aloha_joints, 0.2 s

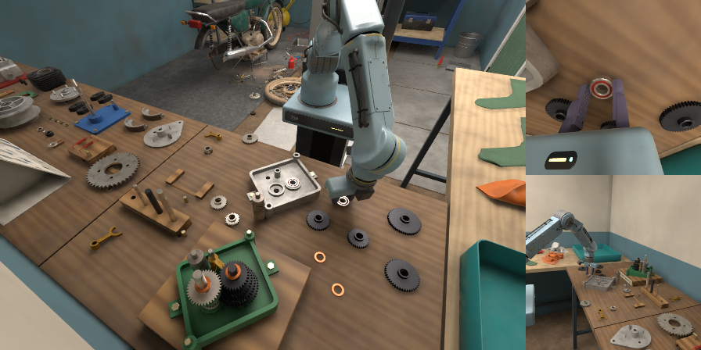R joints -21 50 13 87 -32 64 -19, 544 264 19, -13 -11 -99, -67 75 0, 34. Torso joints 523. Base. Camera 1006 273 538, -60 -35 -72, -48 88 -3
[-0.375, 0.867, 0.223, 1.521, -0.551, 1.117, -0.333, 0.47, 0.523, 0.000, 0.000, 0.000]

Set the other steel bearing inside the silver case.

[-0.370, 0.846, 0.225, 1.521, -0.553, 1.141, -0.349, 0.01, 0.523, 0.000, 0.000, 0.000]
